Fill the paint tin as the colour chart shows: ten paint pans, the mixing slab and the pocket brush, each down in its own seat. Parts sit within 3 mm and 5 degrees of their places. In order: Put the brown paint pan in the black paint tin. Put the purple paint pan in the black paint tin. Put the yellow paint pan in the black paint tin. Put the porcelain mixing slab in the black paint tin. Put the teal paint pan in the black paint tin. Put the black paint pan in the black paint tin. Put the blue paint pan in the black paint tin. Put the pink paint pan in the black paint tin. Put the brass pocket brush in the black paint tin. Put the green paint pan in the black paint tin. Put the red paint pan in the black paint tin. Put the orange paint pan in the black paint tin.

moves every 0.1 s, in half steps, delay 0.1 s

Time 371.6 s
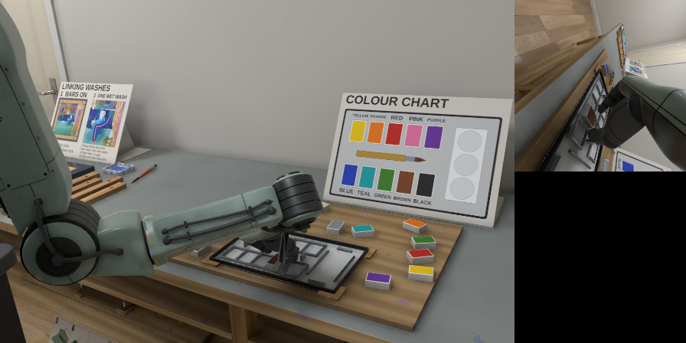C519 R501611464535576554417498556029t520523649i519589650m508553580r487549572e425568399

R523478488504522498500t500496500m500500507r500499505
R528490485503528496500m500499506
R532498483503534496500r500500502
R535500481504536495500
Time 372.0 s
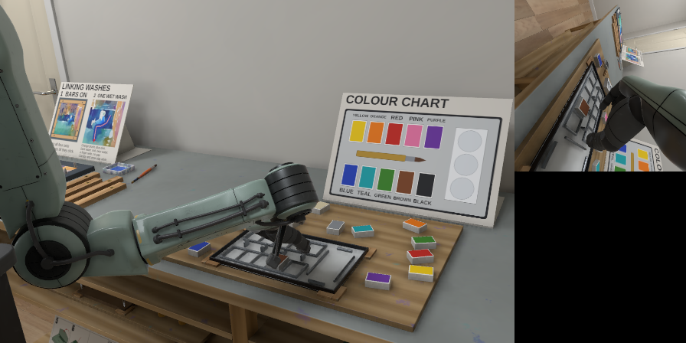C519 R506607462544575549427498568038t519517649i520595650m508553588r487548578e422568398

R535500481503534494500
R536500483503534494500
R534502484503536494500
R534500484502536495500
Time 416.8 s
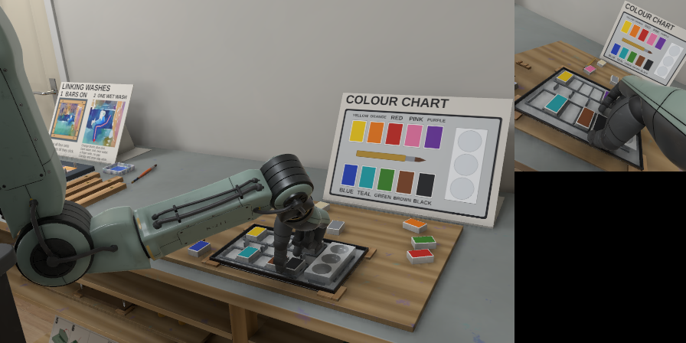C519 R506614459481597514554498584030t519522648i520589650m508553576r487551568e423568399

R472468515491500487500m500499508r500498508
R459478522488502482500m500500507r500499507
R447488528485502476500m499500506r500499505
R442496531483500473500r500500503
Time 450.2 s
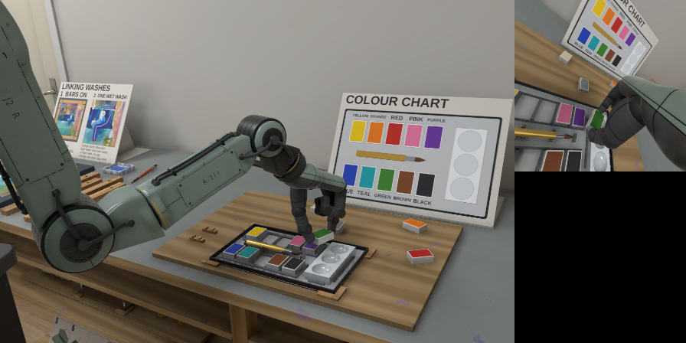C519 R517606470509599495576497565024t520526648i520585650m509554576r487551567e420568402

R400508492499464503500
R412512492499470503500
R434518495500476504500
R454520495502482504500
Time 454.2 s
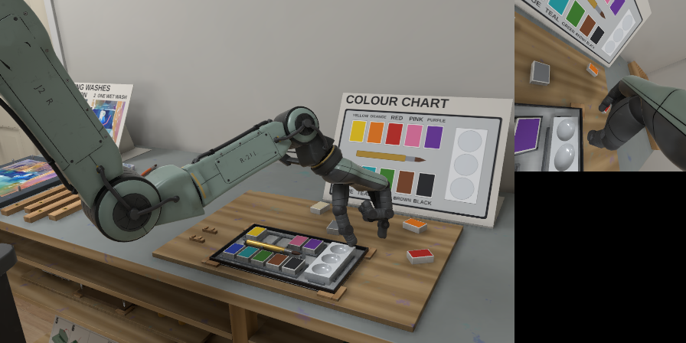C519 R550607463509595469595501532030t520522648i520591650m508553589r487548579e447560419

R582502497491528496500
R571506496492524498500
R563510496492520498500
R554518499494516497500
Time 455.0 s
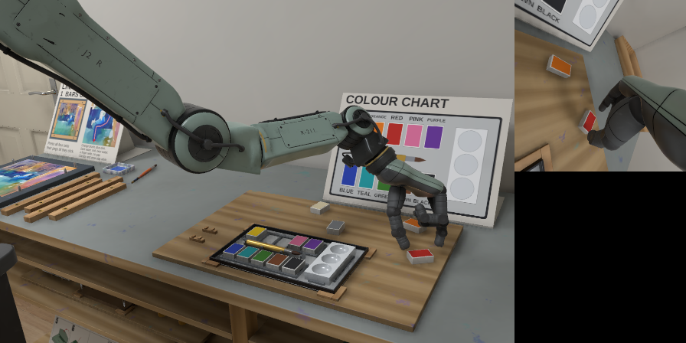C519 R571611462502591459600501507030t520522648i520591650m508553589r487548579e469543433

hold
R500514500t500499500
R499526498500498500500
R499526498
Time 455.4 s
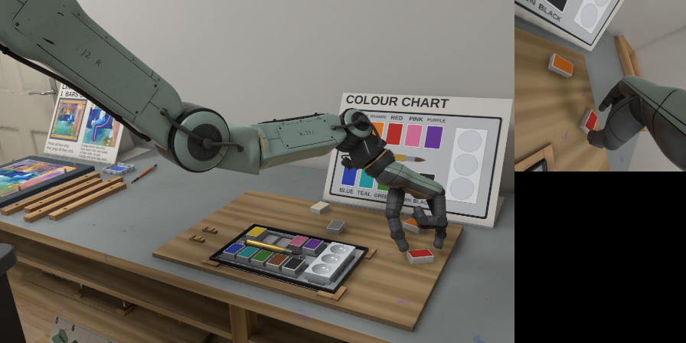C519 R571613462502591459600501507031t520522648i520591650m508553589r487548579e469542433

R498518501
R498510501
hold
hold
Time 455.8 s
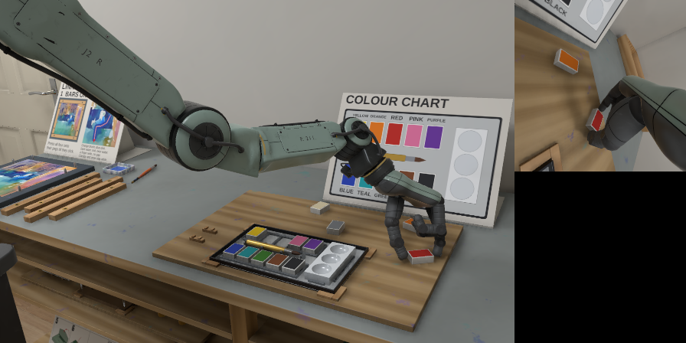C519 R571616462502591459600501507031t520522648i520591650m508553589r487548579e470542433

hold
Rt500503500i500495499
Rt500506500i500493499
Rt500509501i500494500
Rt500505500i500496500
Rt500500499i500498500
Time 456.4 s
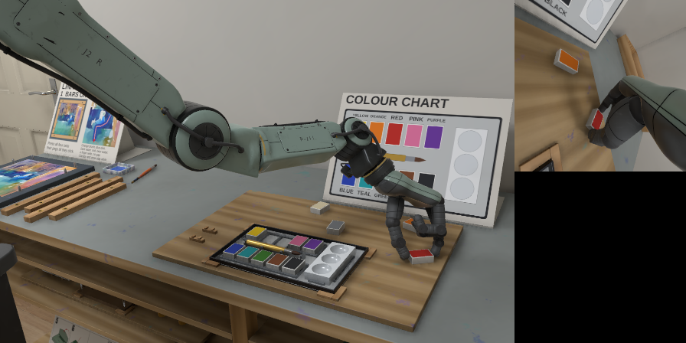C519 R571616462502591459600501507024t520526649i520586650m508553589r487548579e469542433

Rt501503499i501494499m500500498r500500498
Rt500507498i501490498m500500496r500500496
Rt500508499
Rt501510498i501490498m500500496r500500496
Rm500500496r500500497
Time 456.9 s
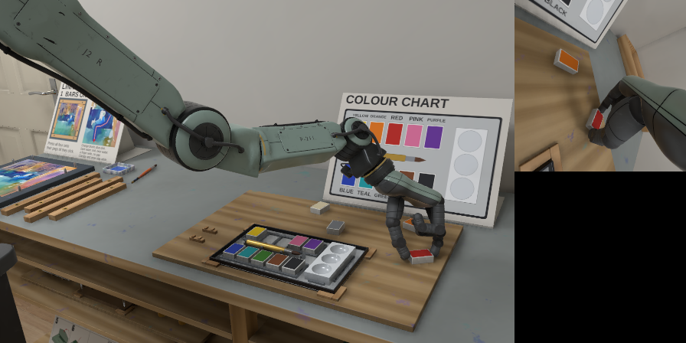C519 R571616462502591459600501507023t520526648i520585650m508553586r487548576e469542433

Rm500500496r500500497
Rm500500496r500501497
hold
R500492500m500500497r500501497
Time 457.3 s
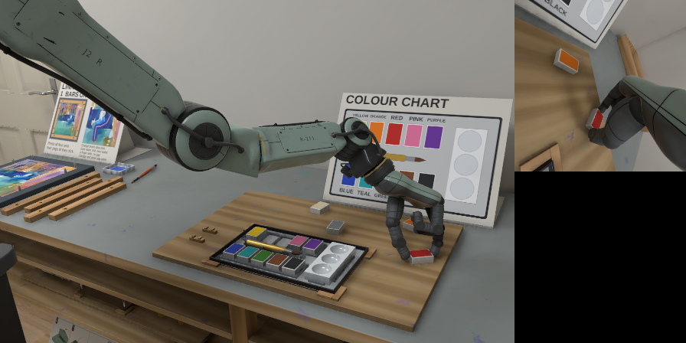C519 R571616462502591459600501507023t520527648i520585650m508553581r487549572e469542433

R500482500t500510499m500500497r500501497
R494472501500498500500
R484462504500496500500m500501498r500502499
R469464510500488500500
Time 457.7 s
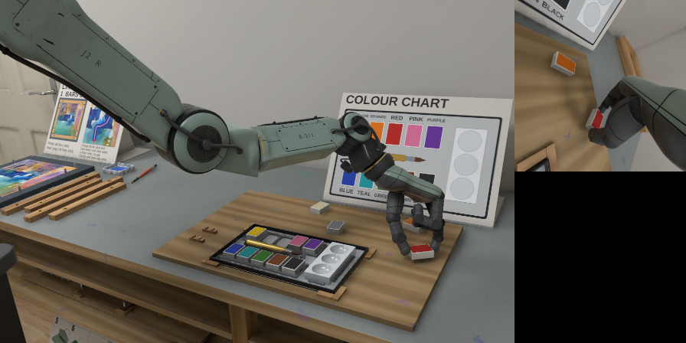C519 R571613462503591459600501508023t520526649i520585650m508553577r487550568e468543433

R450472517500480500500
R433486522500474500500
R420494529500470500500
R414500530498468501500
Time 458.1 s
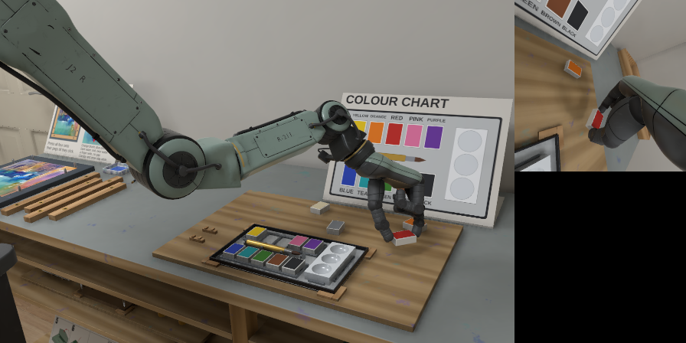C519 R561607466509592461598500522024t520527649i520585650m508554576r487552568e457552428

R414502530498468501500
R414502530499466503500
R414502530499466503500
R412502531501466502500
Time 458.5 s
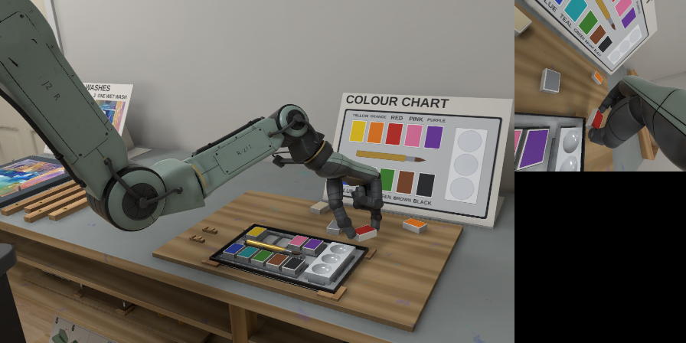C519 R542606472518591463589500546024t520527649i520585650m508554576r487552568e441561421

R411502529501466502500
R413502528500468500500
R414502530500468500500
R418504528499468503500
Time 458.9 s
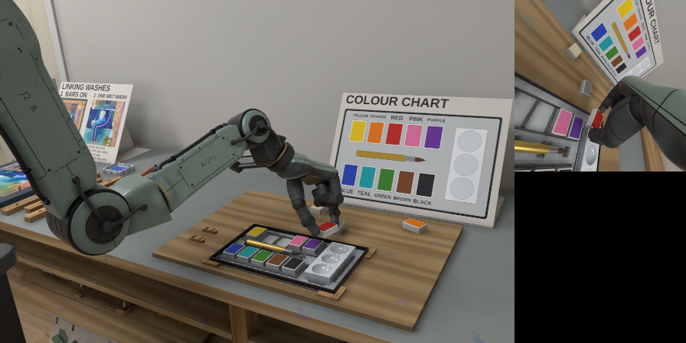C519 R523606479528591469575500567024t520527649i520585650m508554576r487552568e428566413

R423510525499468503500
R435516523501474502500
R450520517501482502500
R470518512501488502500
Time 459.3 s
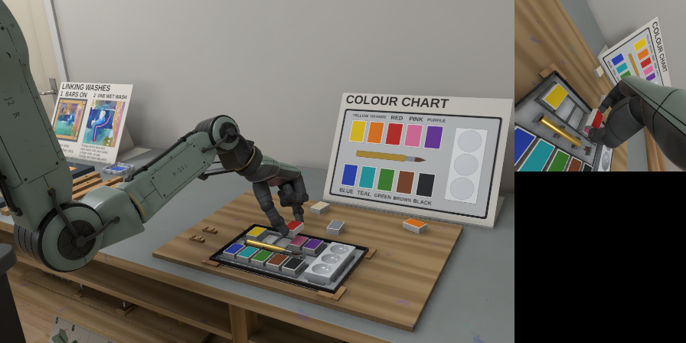C519 R506608486534591477556500583024t520527649i520585650m508554576r487552568e419568405

R488512504
hold
hold
hold
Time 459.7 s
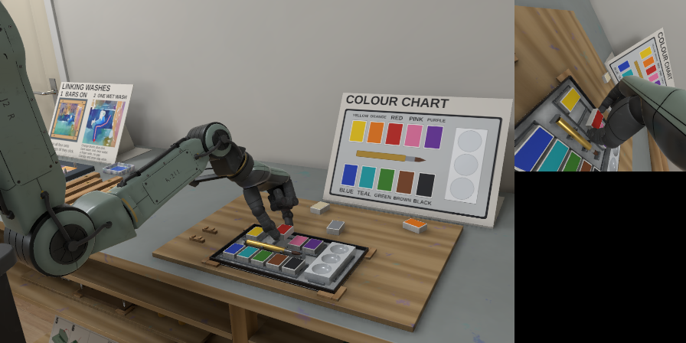C519 R503611487534591478553501585024t520527649i520585650m508554576r487552568e419568404

R500512500
R500524500
R500522500
R500514500
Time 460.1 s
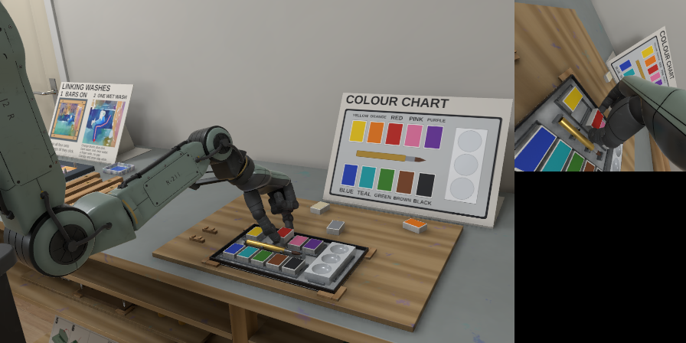C519 R503613487534591478553501585024t520527649i520585650m508554576r487552568e418568404

R500510500
R500508500
hold
hold
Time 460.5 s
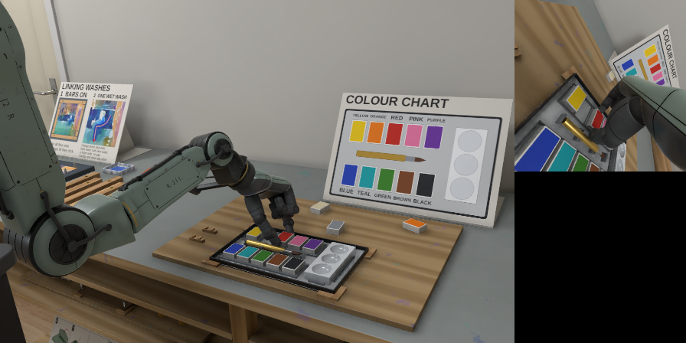C519 R503615487534591478553501585023t519527649i520585650m508554576r487552568e418568404

Rt501505499i500495499
Rt501500500i500499500
R500502500501500502500t500499500i500501500
R503502501
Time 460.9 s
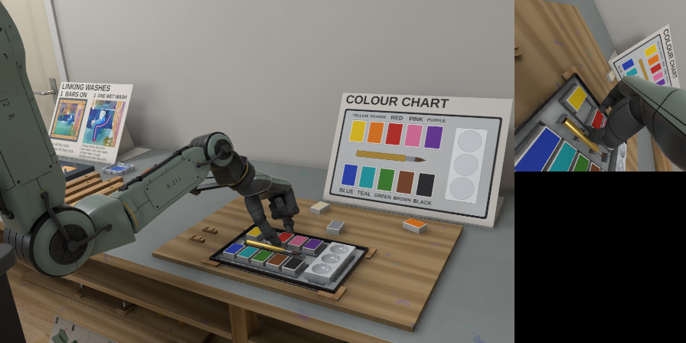C519 R503616487534591478553501585024t519527649i519586650m508554576r487552568e419568404

R503502501504500503500t500498500i500501500
R501500502t500498500i500501500
R501492502499500498500t500496500i500503500
R501482502497498495500t500495500
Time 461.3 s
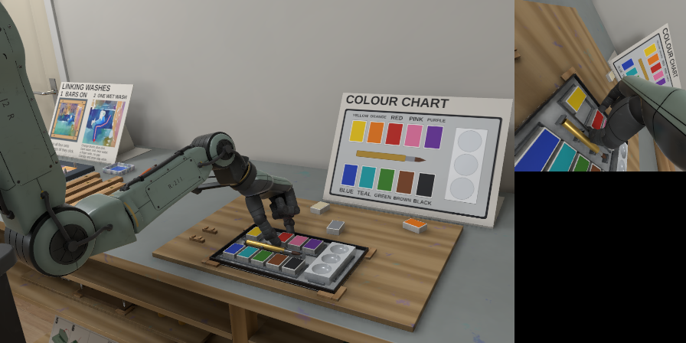C519 R504615487533592479553500585026t519526648i519587650m508554576r487552568e419568405

R506470499498496496500t500495500
R514462497498492496500m500499503r500499502
R530468500497484495500t501500500m500499507r500498506
R545478503496476493500t501501500i500501500m500500507r500497508
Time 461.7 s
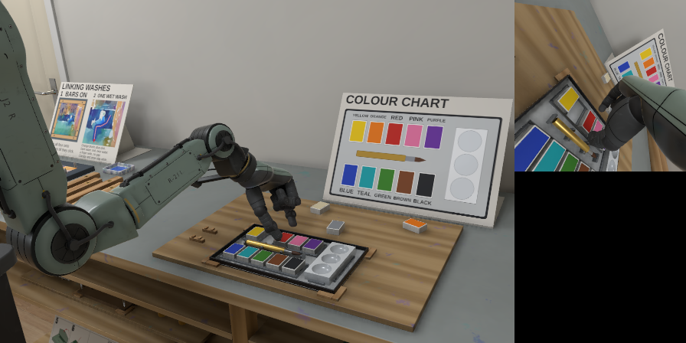C519 R505610487536591479551500586032t519521648i519589650m508553576r487551568e419568405

R559488505495472491500m500500507r500498508
R569492506495468491500m500500507
R571484505497466490500r500500503
R571472505499466489500
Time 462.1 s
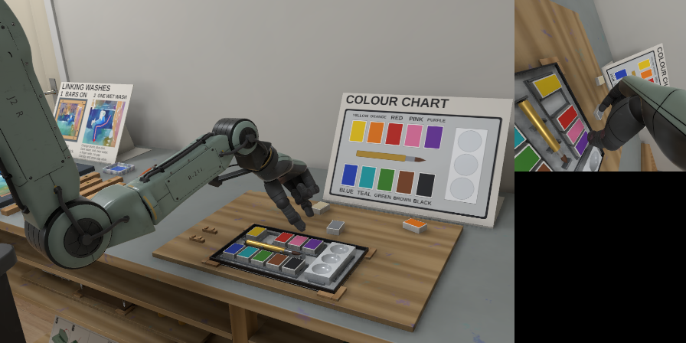C519 R520606489547587486528501596031t519521648i519590650m508553588r487548578e428566410

R568468505498466488500m500500501
R568466505498466488500m500500501
R570468504501466488500
R572468503502466490500
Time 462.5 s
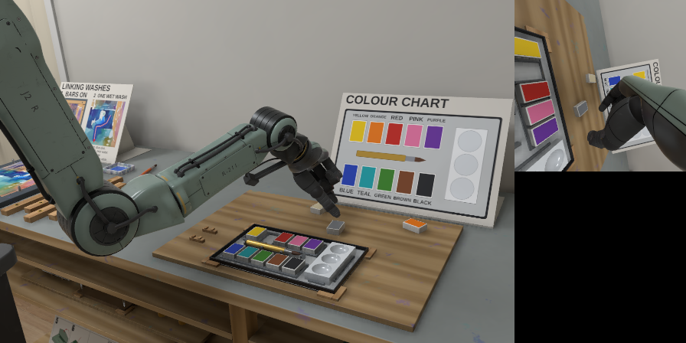C519 R536598490556583498502501600031t519522648i520590650m508552589r487548579e439563414

R572468503502466490500
R572468503501466488500
R572468503502468487500
R570468504503468489500
